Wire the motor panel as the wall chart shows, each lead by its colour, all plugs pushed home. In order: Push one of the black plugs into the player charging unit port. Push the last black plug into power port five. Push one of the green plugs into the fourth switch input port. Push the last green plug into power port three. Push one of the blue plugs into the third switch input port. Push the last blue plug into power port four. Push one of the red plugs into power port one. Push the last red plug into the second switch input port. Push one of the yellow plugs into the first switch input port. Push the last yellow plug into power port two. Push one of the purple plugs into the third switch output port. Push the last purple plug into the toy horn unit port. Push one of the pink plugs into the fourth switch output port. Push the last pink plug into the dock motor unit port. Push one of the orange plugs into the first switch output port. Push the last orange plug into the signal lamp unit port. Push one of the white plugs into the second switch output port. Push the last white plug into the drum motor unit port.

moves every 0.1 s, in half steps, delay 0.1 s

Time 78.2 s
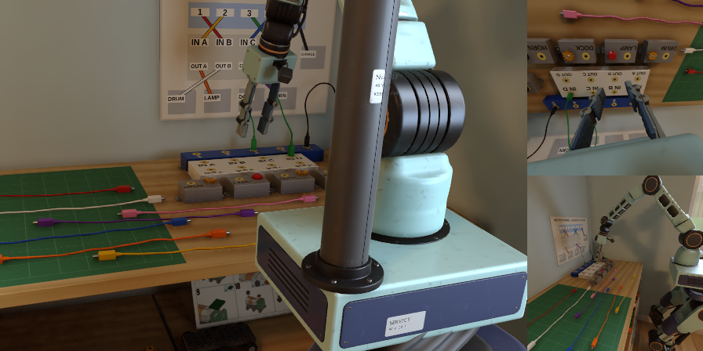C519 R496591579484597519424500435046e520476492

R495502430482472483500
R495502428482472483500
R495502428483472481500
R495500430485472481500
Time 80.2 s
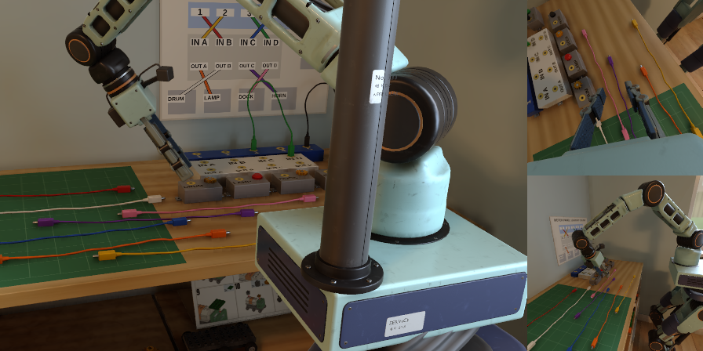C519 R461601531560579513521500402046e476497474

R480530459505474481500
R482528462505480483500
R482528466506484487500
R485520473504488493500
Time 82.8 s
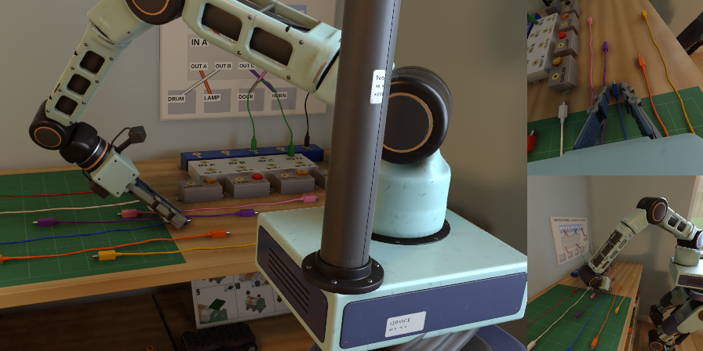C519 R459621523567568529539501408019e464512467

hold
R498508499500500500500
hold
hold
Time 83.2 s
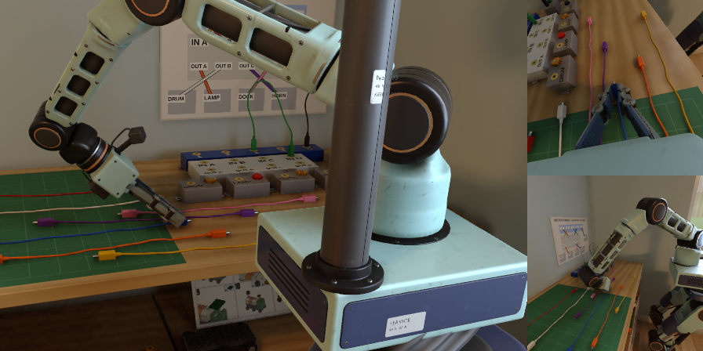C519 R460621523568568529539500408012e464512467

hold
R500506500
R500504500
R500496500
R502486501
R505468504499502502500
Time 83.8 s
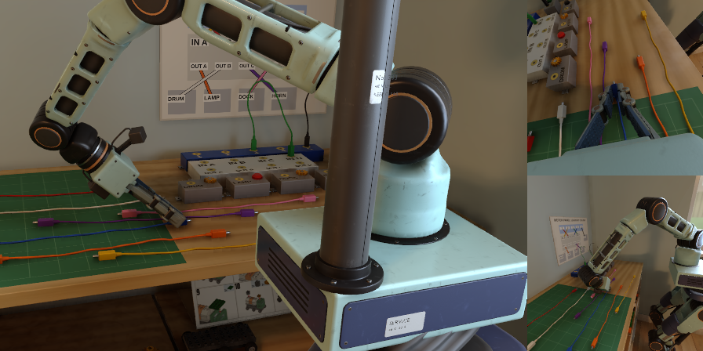C519 R460621523567568529539500408012e465511467

R513456506498504506500
R528448512495508509500
R542442520494512513500
R558442529493514519500
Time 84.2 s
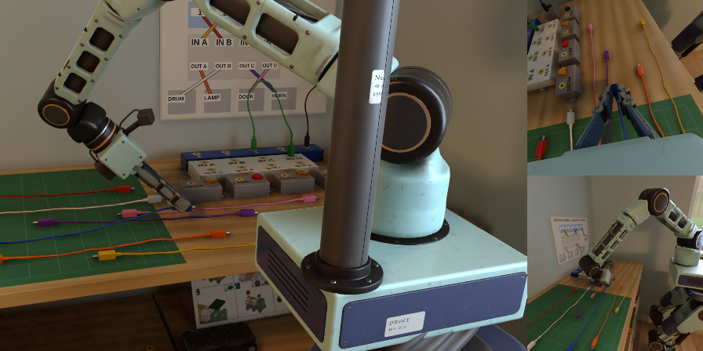C519 R464610525565572524535501406012e472498469

R570446532492516523500
R578448534491520526500
R581448537492522527500e586430518
R584448540494522528500
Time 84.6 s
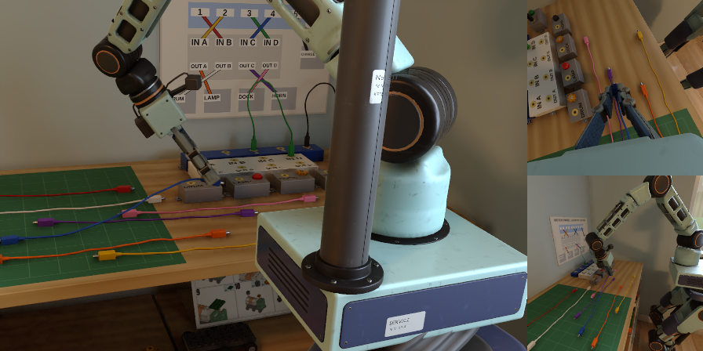C519 R480598532552584512522500402012e491481474

R582450540494520528500
R584450540496520528500
R582452540498520529500
R582458540498520529500
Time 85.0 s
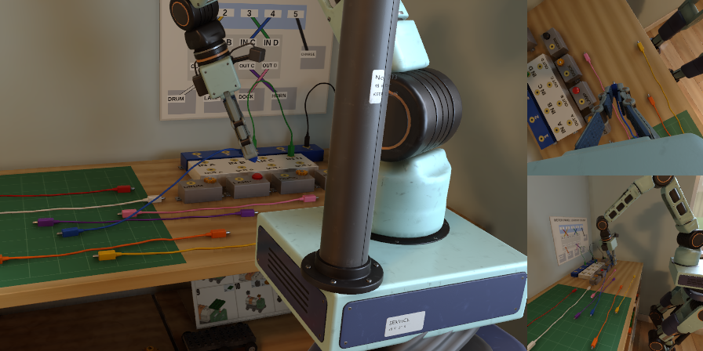C519 R499587541533594502506500400012e511469476

R584466542498520529500
R588476543500520529500
R590484544503520528500
R591492544505520528500
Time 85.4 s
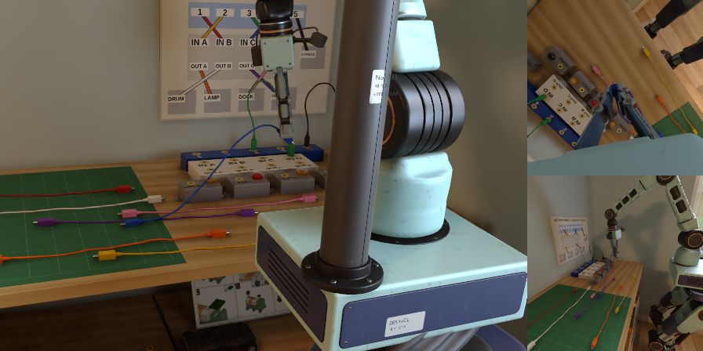C519 R518580550511599498491499400012e526466478

R592496549506520529500
R588498548506520529500
R584500548508522529500
R563504551509520527500
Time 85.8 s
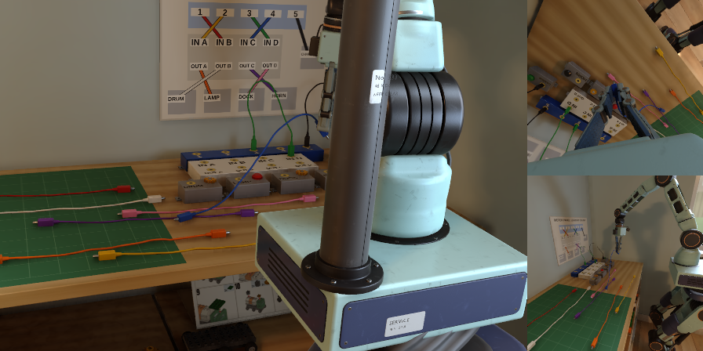C519 R538579561489599502475499403012e540467483

R540506557511520528500
R504512559511520526500
R475516561513520527500e519522530
R446518566513522527500
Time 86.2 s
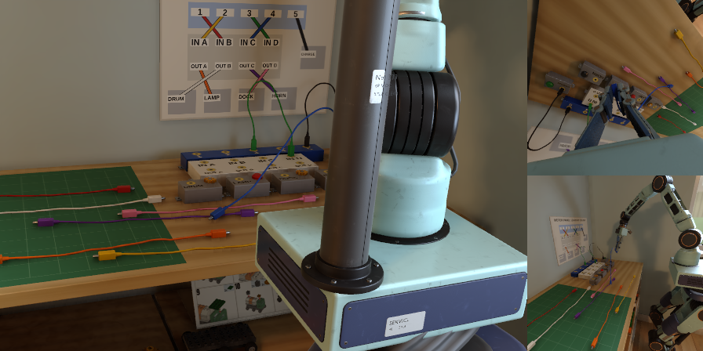C519 R544582573470594512461499408012e547472491

R431522570515522527500
R422524570516520525500
R421526567516520523500
R427532561515518521500
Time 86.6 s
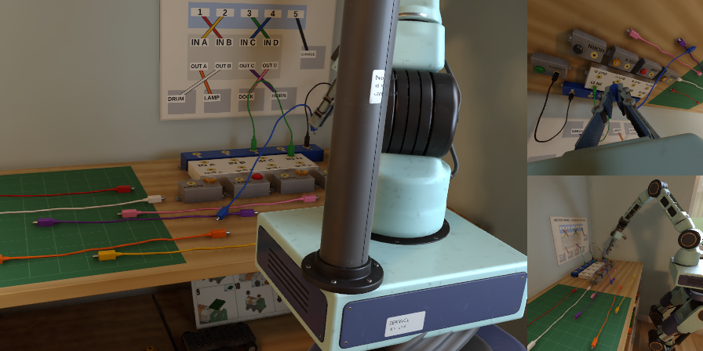C519 R529586588455585528447500415012e549478498

R435540555514516518500
R445548547511512513500
R454554537508508508500
R463552529505504505500
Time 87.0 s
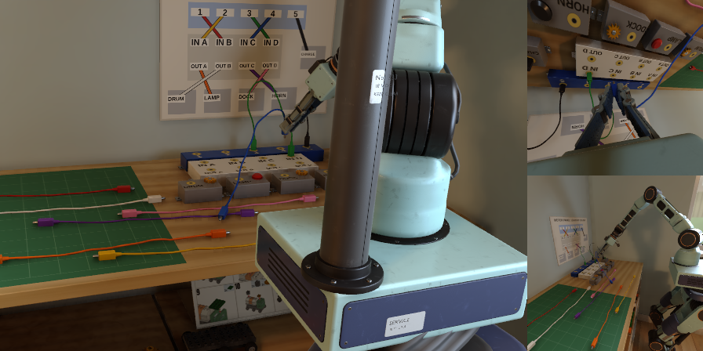C519 R517596600449576540439500421012e551487506

R466548526503502503500
R469536522
R472524519
R479512515
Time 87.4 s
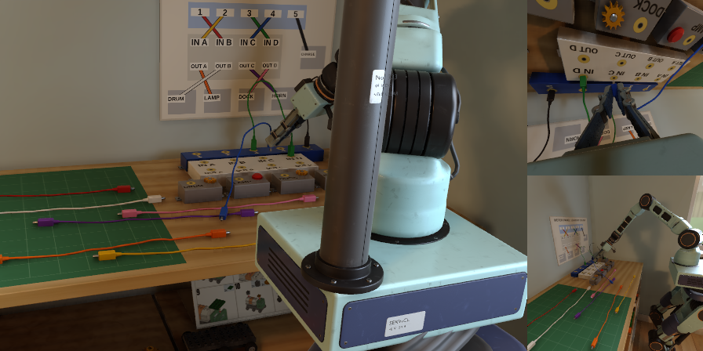C519 R510605606448574542438500422012e550494512

R487506511
R493502504
hold
hold
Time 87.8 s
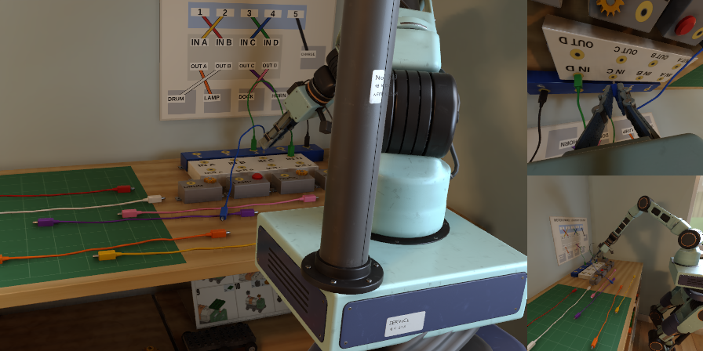C519 R507606608448575542437500422012e549496513

hold
R500504500e492500500
R501506498
R500510500
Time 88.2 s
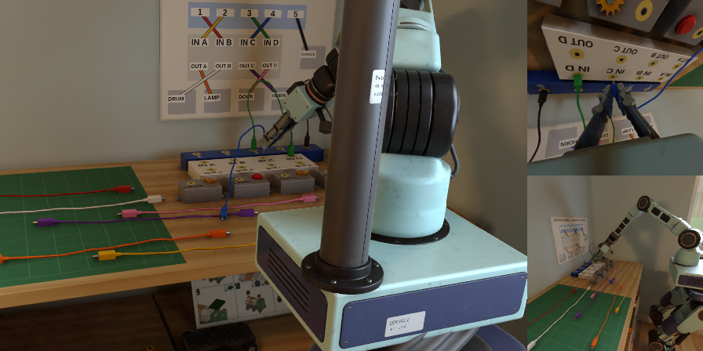C519 R507607608448574542438500422012e548496513

R500512500
R500514500
R500512500
R500510500
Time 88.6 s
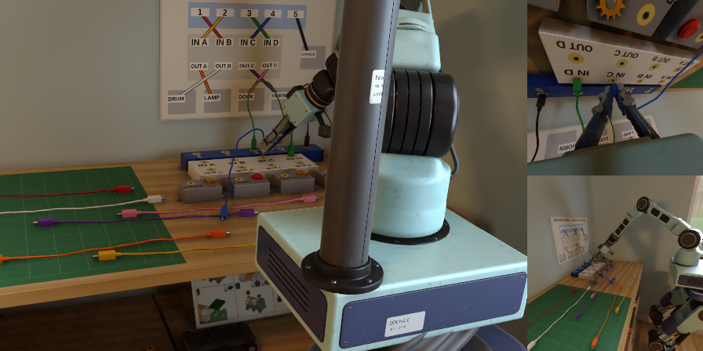C519 R507610608448575542437500422012e549497514

R500512500
R500516500
R498520499
R498524499
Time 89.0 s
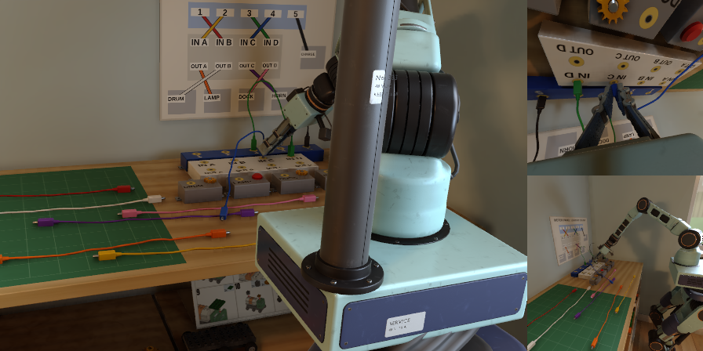C519 R507611608448574542438500422012e550499515

R498528499
R498530499
R498524499
hold
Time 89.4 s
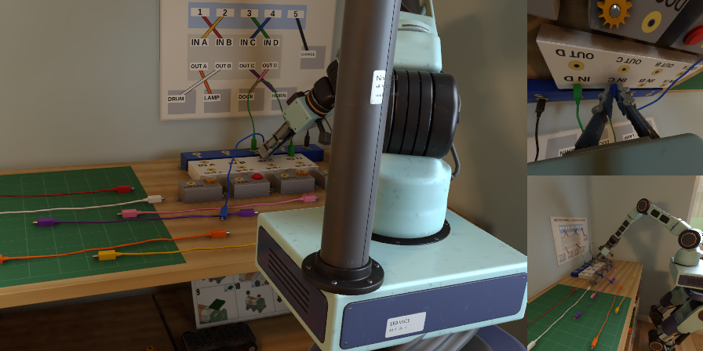C519 R507612608447573543438500422012e551500515

hold
R498514499
R501506498
R501502498
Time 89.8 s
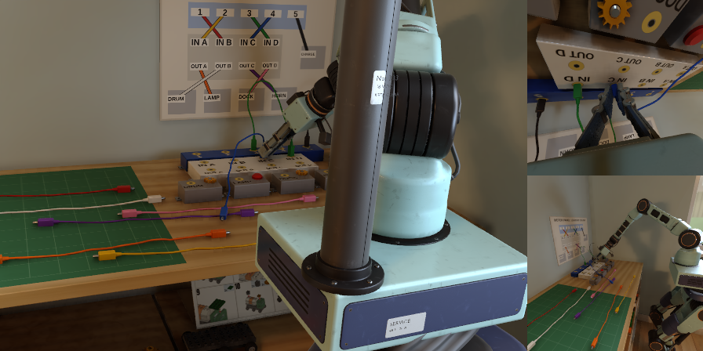C519 R507612608447574542437500422012e550499515

R501498498
hold
hold
R501498498
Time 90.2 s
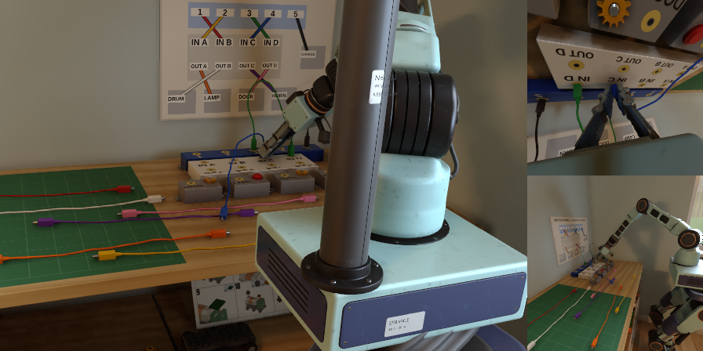C519 R507612608448574542437500422012e550499515

R501498498498500499512
hold
hold
hold
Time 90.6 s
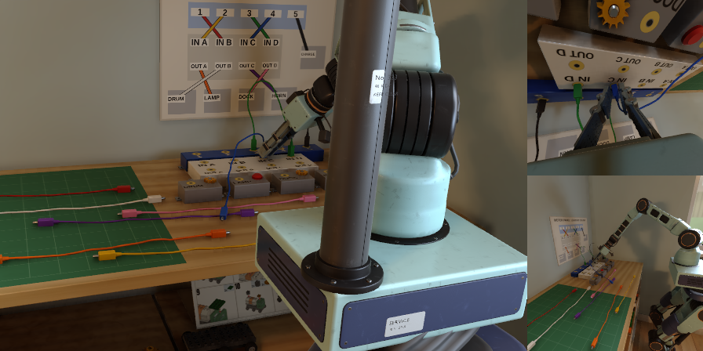C519 R507612607448575542437500422024e549499515

hold
R500498500
hold
R502494499
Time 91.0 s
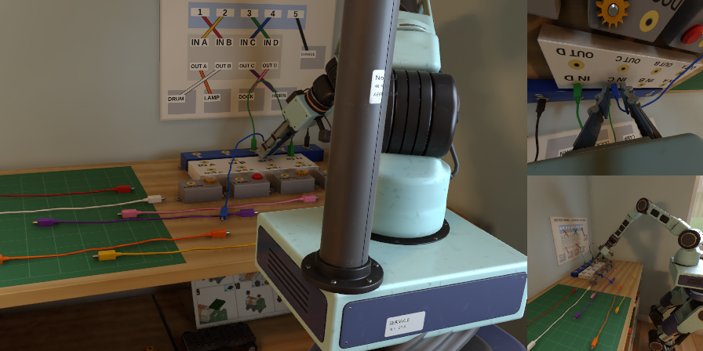C519 R507611607448575541437500422024e549498514

R505490495
R511480491
R514470487501502498500
R516460486499502498500
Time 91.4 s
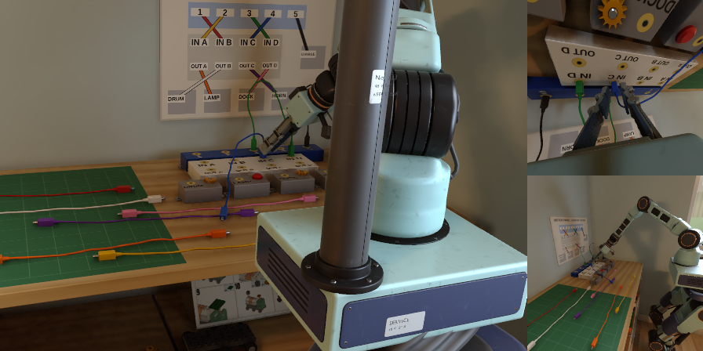C519 R509607606449575542437500423024e550494512

R519454483495504495500
R520452479491510489500
R517450476487514486500
R514458466482516483500
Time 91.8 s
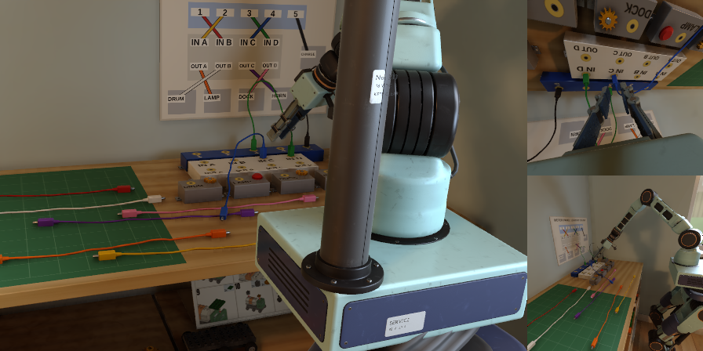C519 R514596601457580541432500427024e543484504

R512470458479520480522
R507480446477522479500
R503490437476522481500
R501498430476524481500
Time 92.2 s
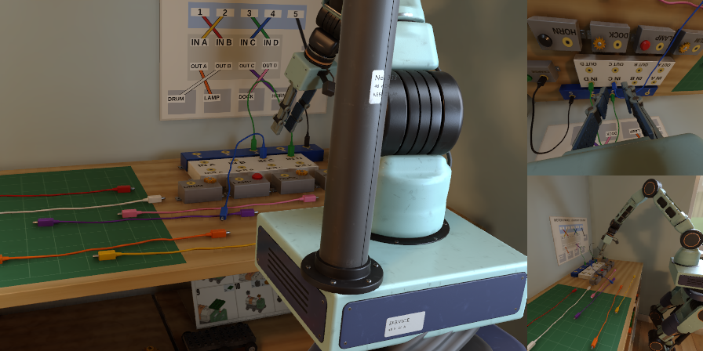C519 R515591590475591532421500438043e529477495

R498502425474524480500e432488462
R497502422472522482500e434494467
R498502425471522484500
R501502423471522484500
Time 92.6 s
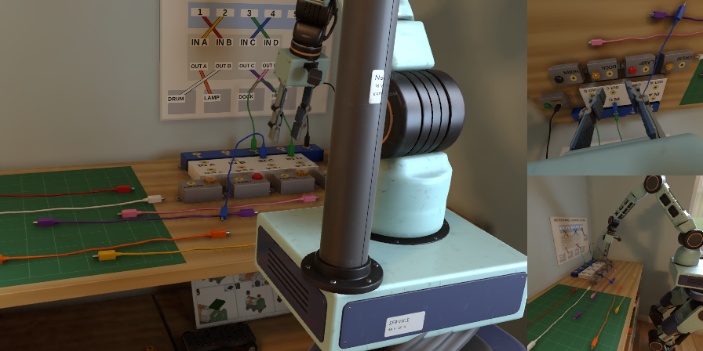C519 R515591573491598517412500453046e516474487

R499502423471524486500
R497502422470524488500
R496502424470522488500
R490502433470522489500
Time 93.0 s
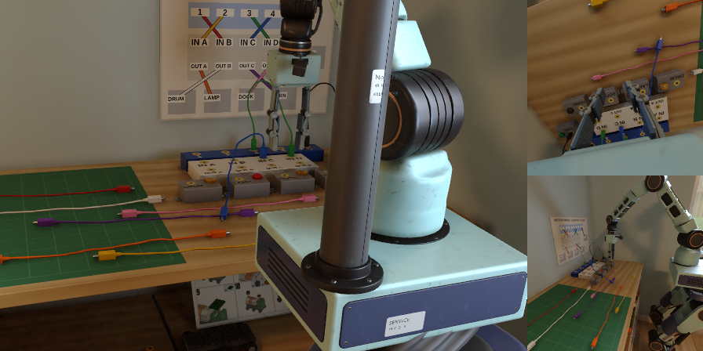C519 R515591557501600497405501469046e510475484

R481502441469522491500
R470502458469522493500
R457500476469522493500
R444502493468522495500e466560547
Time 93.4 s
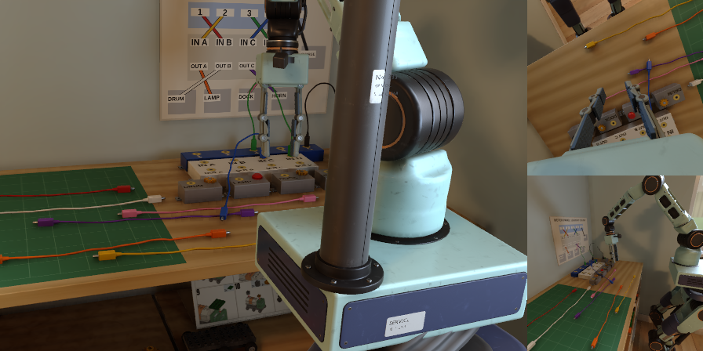C519 R508591547505597475401501486046e505480488

R433502502469522498500
R431506508469524500500
R438510508468522502500
R449520504470522502500
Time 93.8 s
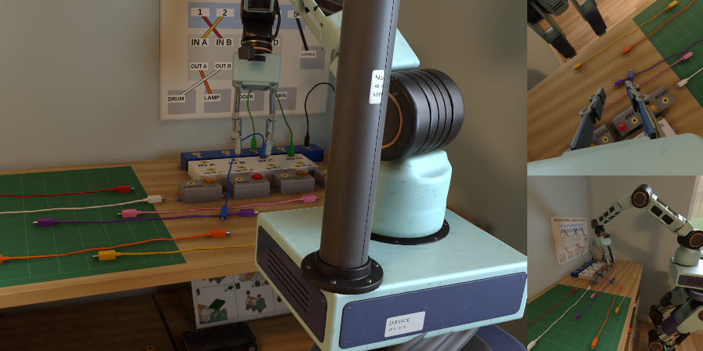C519 R494592548500588452400502503046e500496500

R459530499470522504500
R471540494471522506500
R480550490473522507500
R487550486478518506500
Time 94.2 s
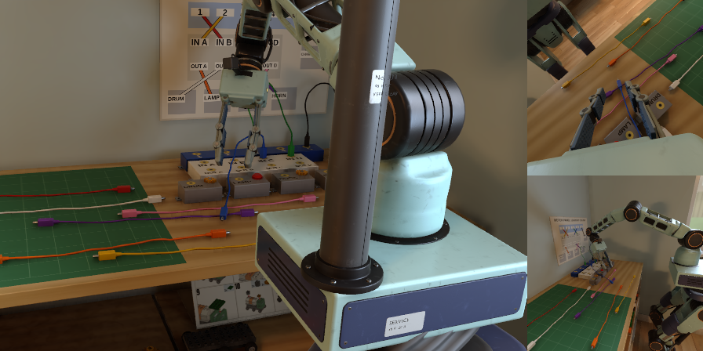C519 R487600547489576435402501519046e503512511

R491546487484514506500
R494536492491510504500
R497526495495506503500
R497516495498504501500
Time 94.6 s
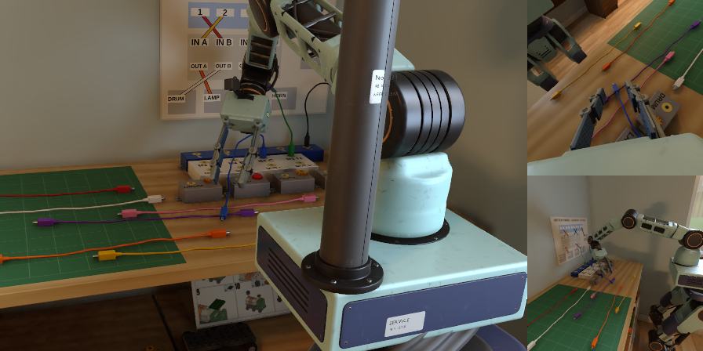C519 R486609545481569430404501526046e505520516

hold
R500502500500500500500
hold
hold
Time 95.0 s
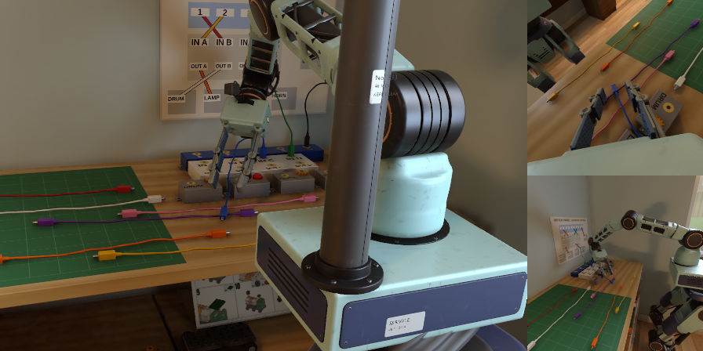C519 R485610544481568430404501527046e506521516

hold
R501502498500500500482
R499506496500498500500
R497516487500492500500
R495526480500488500500
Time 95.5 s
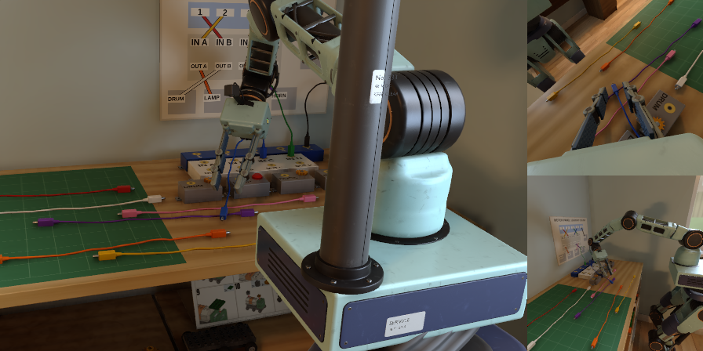C519 R485611543483568429403501524028e505521515

R496532476500488500500
R498534477500488500500
R498530485e483516495
R498524491500496500500
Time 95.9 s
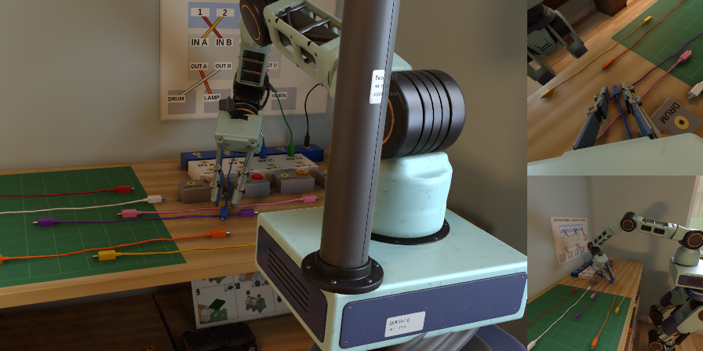C519 R485618538488568428401501517028e501524514

R501512498
R500504500
R500502500
R500502500500500500484
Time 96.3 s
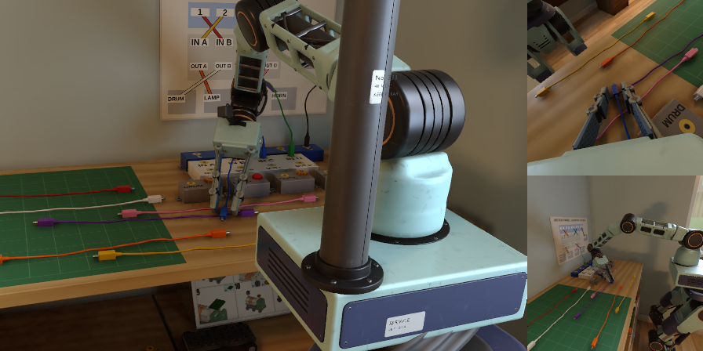C519 R485620538489568428401501516028e500525514

R500500500
hold
hold
hold
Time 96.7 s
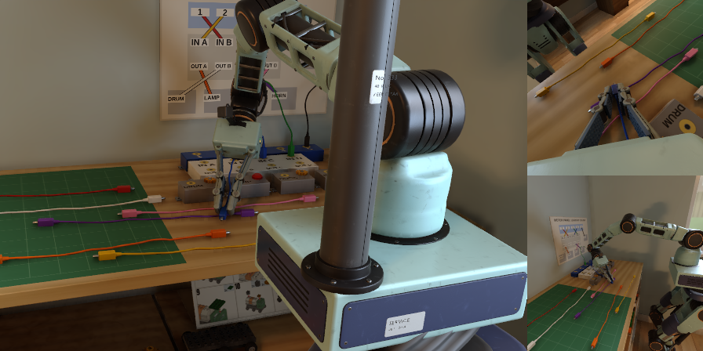C519 R485620538489568428401501516013e500525514

R500492500
R499486502
R501488517
R505494533
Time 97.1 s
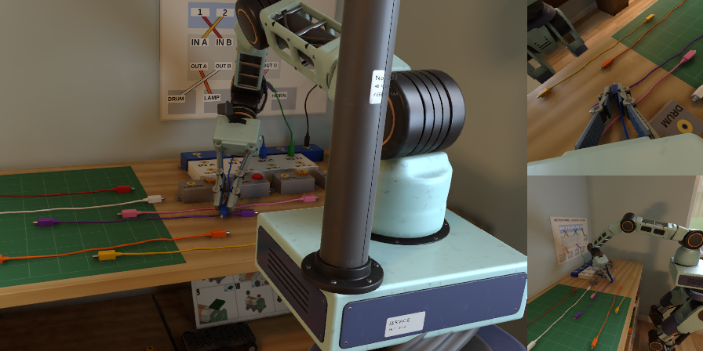C519 R485618539489568428401501516013e501525515

R508502538
R506506531
R503510518
R500514506
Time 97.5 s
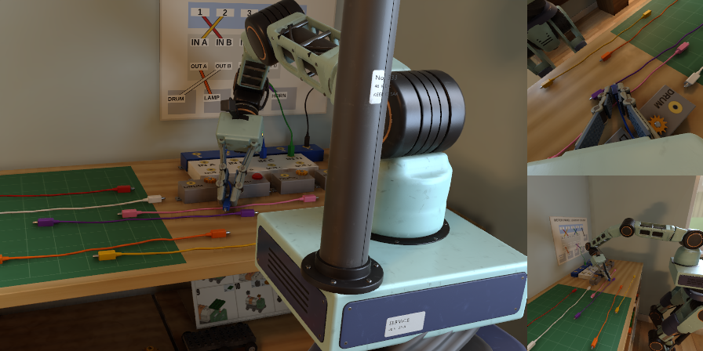C519 R486619546489568428401501516013e505533518

R500512500
R500510500
R500510500
R498512499
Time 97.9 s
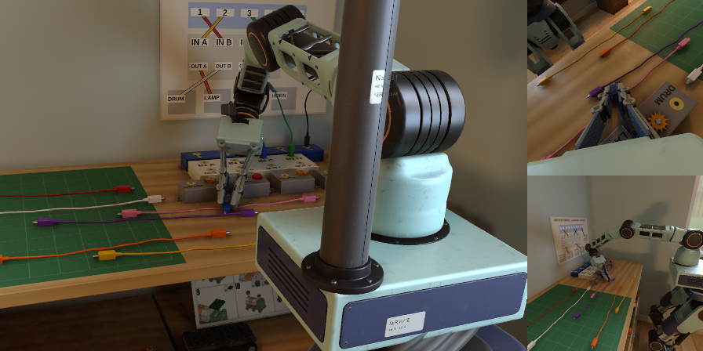C519 R486621546489568428401500516013e505534519

hold
R500510500502500499493
R501510498502500499493
R501508498501500498493
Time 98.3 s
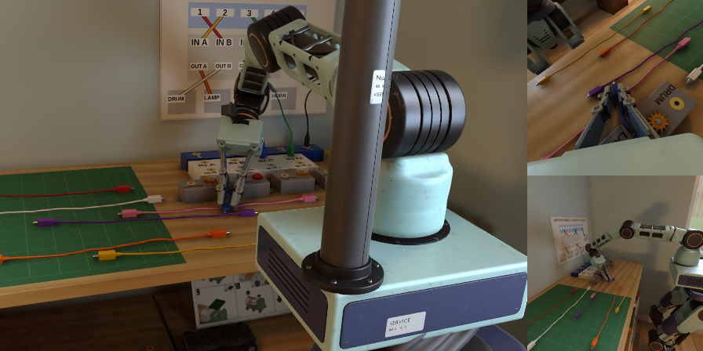C519 R486621546488569428401500516013e505534519

hold
hold
hold
R500508500
R500506500
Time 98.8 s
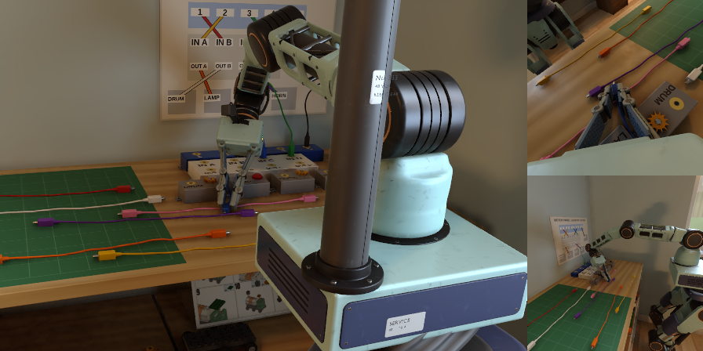C519 R486621546489568428401500516012e505535519

R501498502
R501490504502500499500
R504474509504500499500
R505460512509500498500
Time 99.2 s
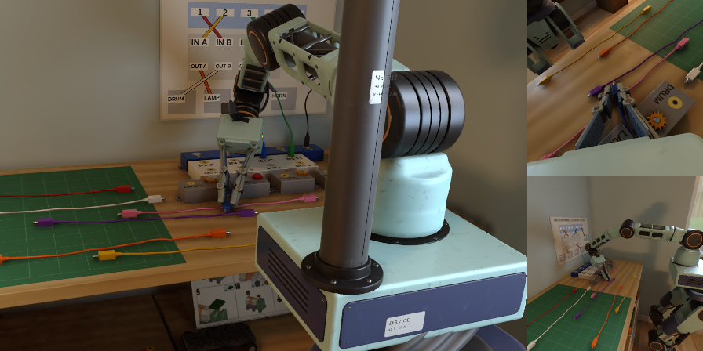C519 R486619547489569429401501516012e505532518

R505446518515500498500
R506438522519500497500
R506434529526500495500
R508438531531500494500
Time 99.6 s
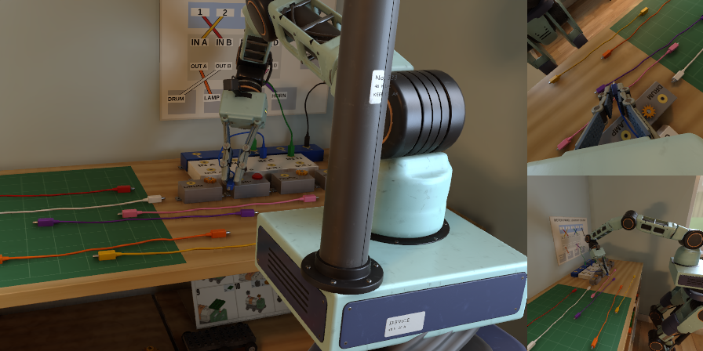C519 R488606552490580440401500516012e504516513

R513442537535498493500e482420453
R518450540537498494500e482430453
R520464547537500494500
R524480555535500493500
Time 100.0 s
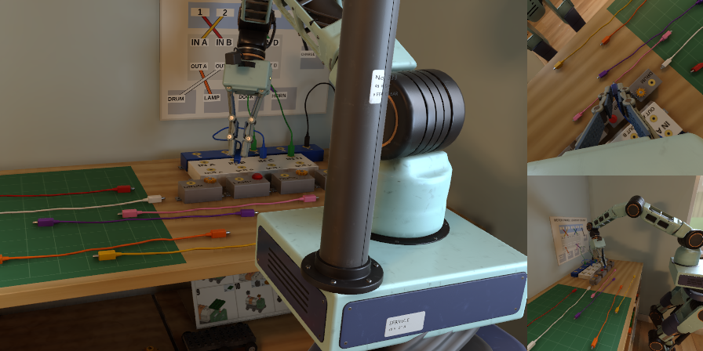C519 R491595561494593464401500516012e501501504

R531494561535500493500
R534504564535500493500
R536508566537500494500
R535510568537500494500
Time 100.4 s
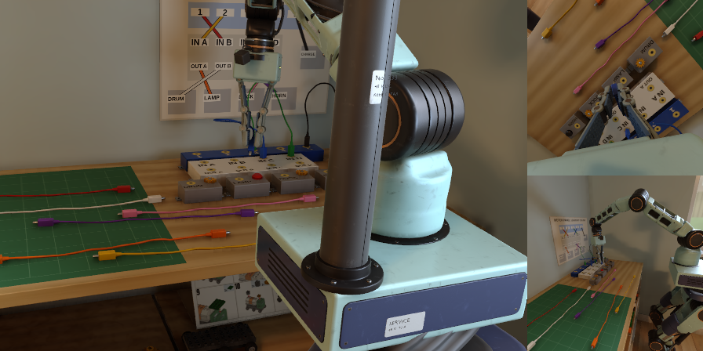C519 R499595576499599490401501516012e500495500

R535512568537500494500
R536514566537500494500
R532518565537500494500
R528522564539500494500
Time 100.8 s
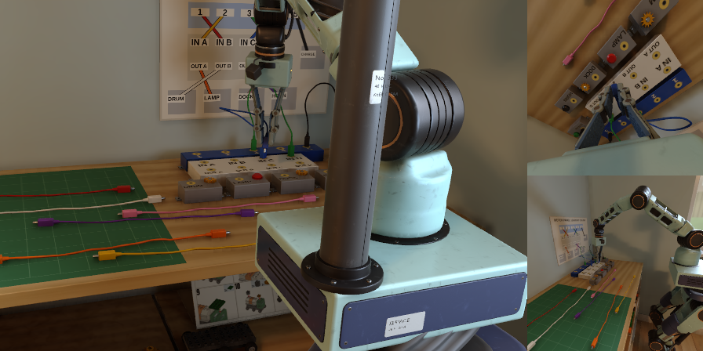C519 R506598590503598517401501516012e500493498

R524524563539500494500
R521522560537500494500
R516520561537500494500
R512516560537500494500
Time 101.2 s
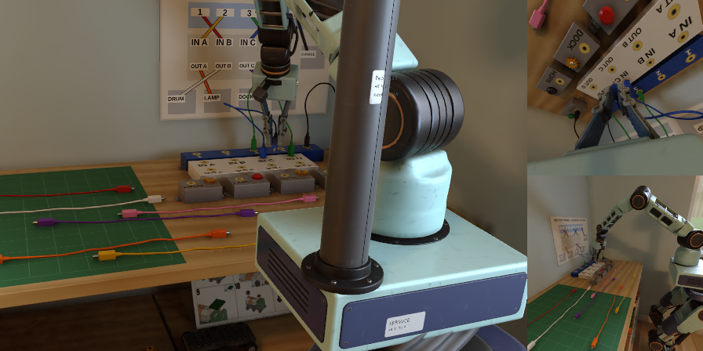C519 R511602604508590544401501516012e498495498

R512512561535500495500
R510510561530500496500
R509510563524498496500
R508508560519498499500
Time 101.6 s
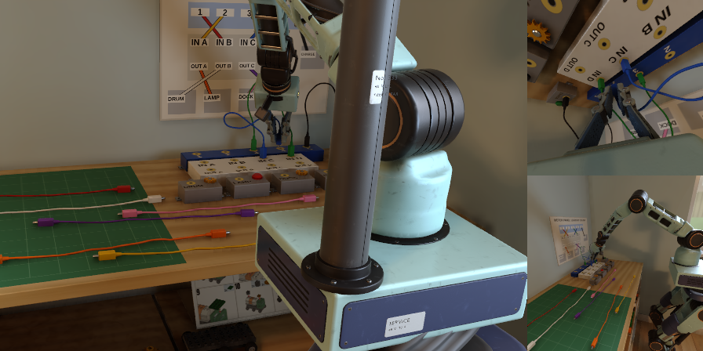C519 R513604617510577563401501515012e499500502

R506510552511500499500
R505508543506500500500
R504504530
R505504520
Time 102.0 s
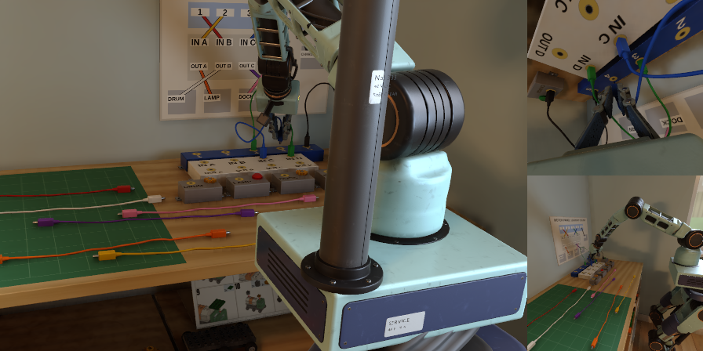C519 R515606627511574567401501515012e500506507

R502502509
R501500504
hold
hold
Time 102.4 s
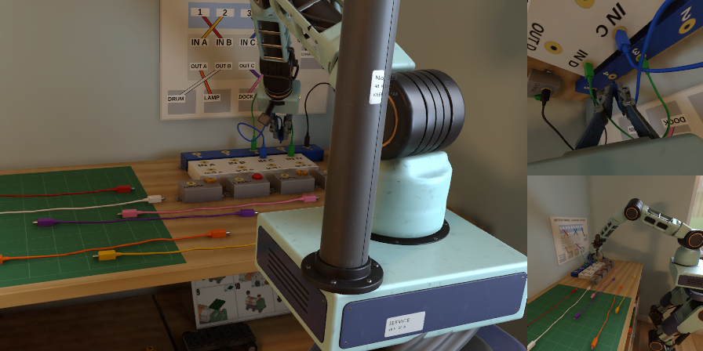C519 R515606628510574567401500515012e501507507

hold
hold
hold
R498504499
R499508498
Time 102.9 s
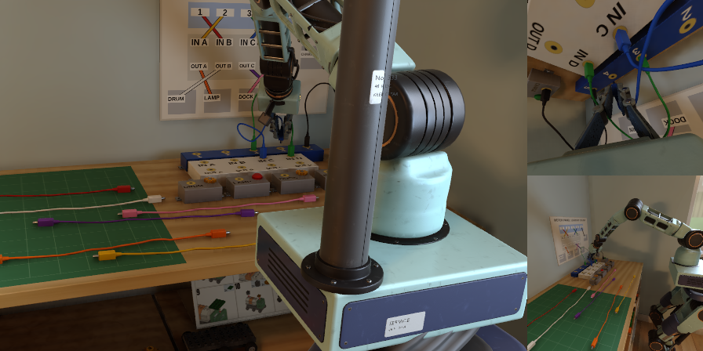C519 R515606628510574567401500515012e501507507

R498512499
R500514500
R500512500
R500510500
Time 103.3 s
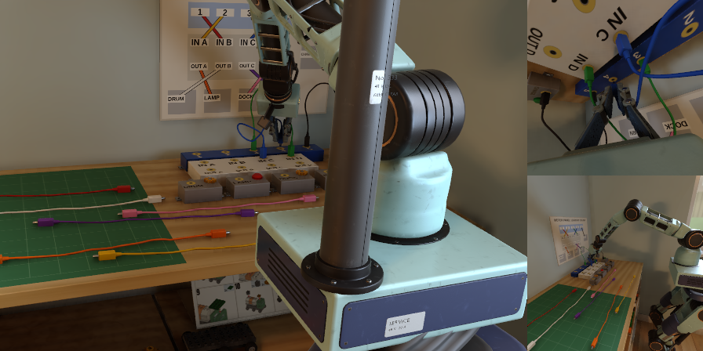C519 R515608628510574567401500515012e501508508

R500510500
R500512500
R499518502
R499522502
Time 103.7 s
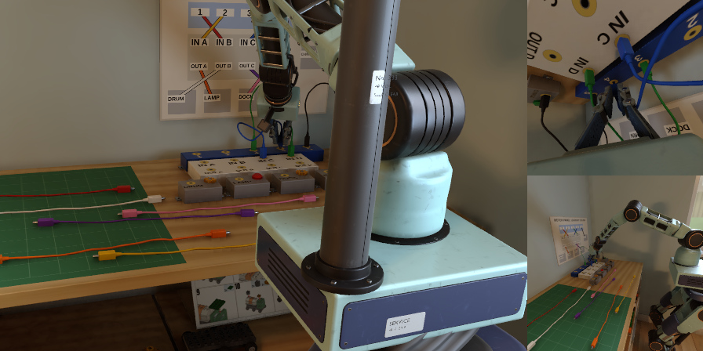C519 R515610628510573567401500515012e501509509

R499526502
R499528502
R499530502
R499532502
